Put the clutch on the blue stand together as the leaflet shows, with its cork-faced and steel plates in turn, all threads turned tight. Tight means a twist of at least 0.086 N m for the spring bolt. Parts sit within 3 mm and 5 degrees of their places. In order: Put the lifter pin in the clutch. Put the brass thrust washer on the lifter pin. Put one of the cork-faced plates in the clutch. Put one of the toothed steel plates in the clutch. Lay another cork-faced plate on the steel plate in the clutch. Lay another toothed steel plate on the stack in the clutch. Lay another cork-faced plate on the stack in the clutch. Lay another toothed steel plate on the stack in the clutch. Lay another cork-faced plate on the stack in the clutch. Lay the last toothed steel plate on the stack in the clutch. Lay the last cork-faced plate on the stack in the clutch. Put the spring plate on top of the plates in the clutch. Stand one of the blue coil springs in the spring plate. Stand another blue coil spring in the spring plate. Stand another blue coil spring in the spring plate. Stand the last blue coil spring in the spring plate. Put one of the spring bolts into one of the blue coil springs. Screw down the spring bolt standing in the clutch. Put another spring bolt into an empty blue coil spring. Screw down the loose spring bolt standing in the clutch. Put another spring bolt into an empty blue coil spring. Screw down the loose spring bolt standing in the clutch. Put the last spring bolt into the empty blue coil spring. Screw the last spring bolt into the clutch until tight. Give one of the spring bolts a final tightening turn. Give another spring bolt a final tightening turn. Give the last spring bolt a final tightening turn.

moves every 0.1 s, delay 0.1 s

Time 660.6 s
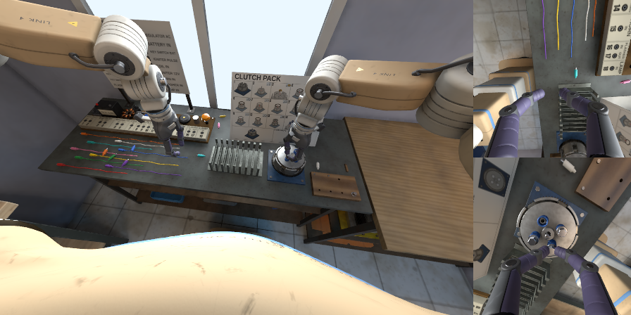C557 R553624334500600500521500402005t500488645i500510646e586532297 L454607330500600500514500599023t500520646i500480647e409515310 E508557

R501499499500556500500e498502499
R501499499501555500500e499501501
R501499499501554500500e499500501
R501499499500556500500e498501501
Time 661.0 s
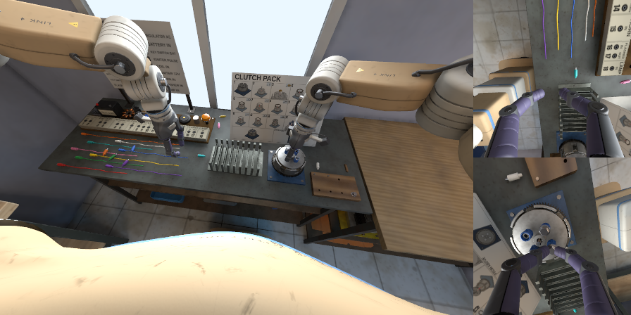C557 R553624334499600500443499418005t500489645i500510646e586533296 L454607330500600500514500599023t500520646i500480647e409516310 E508557

R501499499500556500500e498501501
R501498499500556500500e498501502
R501499499500555500500e498501501
R501499499500556500500e498502501
